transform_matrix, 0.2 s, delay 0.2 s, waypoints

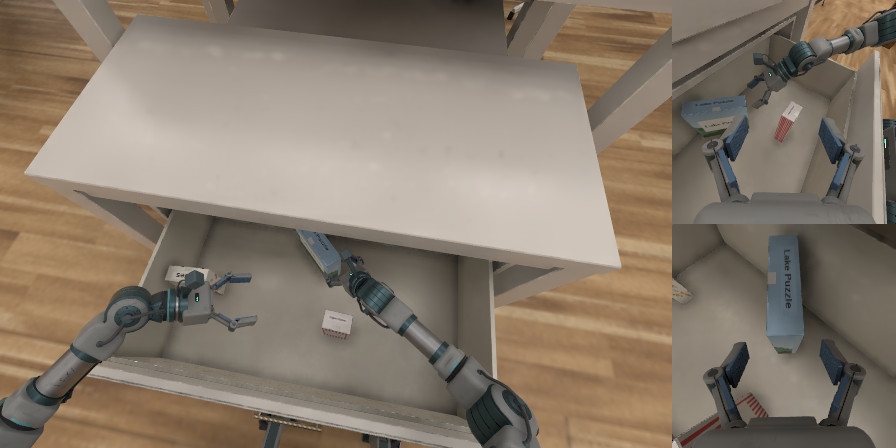R 665 50 223, 49 52 -70, 72 -70 -1, 86. L 497 213 448, 32 -83 -46, -89 -43 16, 86. Base. Camera 403 13 1112, 41 7 -91, 17 -98 0
right matrix: 0.490 0.719 0.493 0.665 0.501 -0.695 0.515 0.050 0.713 -0.006 -0.701 0.223; gripper: 0.086
left matrix: 0.329 -0.888 0.321 0.497 -0.356 -0.431 -0.829 0.213 0.875 0.159 -0.458 0.448; gripper: 0.086
base: 0.000 0.000 0.000

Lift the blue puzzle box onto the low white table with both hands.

right matrix: 0.488 0.720 0.494 0.697 0.503 -0.694 0.515 0.080 0.714 -0.002 -0.701 0.176
left matrix: 0.323 -0.889 0.324 0.497 -0.350 -0.430 -0.832 0.214 0.879 0.155 -0.451 0.448
base: 0.000 -0.001 0.000
